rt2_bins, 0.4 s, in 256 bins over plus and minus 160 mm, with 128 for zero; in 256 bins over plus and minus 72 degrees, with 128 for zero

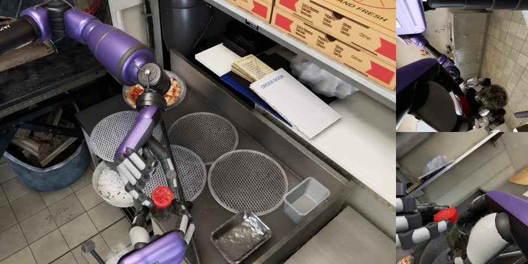R 678 301 1190, -19 92 -34, 98 20 0, 65, tips 26 34 218, 41 124 220, 11 125 219, -18 76 98, -39 73 89. L 676 305 1277, 58 -58 -58, 71 70 0, 32, tips 25 -41 218, 25 -119 219, 11 -79 110, -17 -75 98, -39 -73 89. Camera 853 -234 2106, -8 69 -72, 99 12 0

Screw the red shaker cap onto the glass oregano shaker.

0 128 128 128 128 128 128 179 128 128 128 128 128 128 128 128 128 128 128 128 128 128 128 124 130 110 128 128 128 231 128 128 128 128 128 128 128 128 128 128 128 128 128 128 128
